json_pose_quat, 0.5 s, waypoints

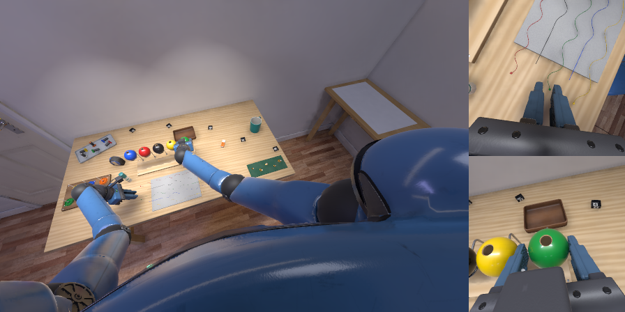R 715 83 959, 82 0 -58, 0 -100 0, 65. L 522 414 869, 11 -41 -91, -96 -26 0, 15. Base. Camera 96 -21 1704, 50 -17 -85, -32 -95 0
{"right": {"position": [0.715, 0.083, 0.959], "rotation": [0.003, 0.888, 0.000, 0.461], "gripper": 0.065}, "left": {"position": [0.522, 0.414, 0.869], "rotation": [0.133, 0.776, -0.592, 0.173], "gripper": 0.015}, "base": [0.000, 0.000, 0.000]}

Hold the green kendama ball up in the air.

{"right": {"position": [0.715, 0.081, 0.959], "rotation": [0.002, 0.888, 0.000, 0.460], "gripper": 0.025}}
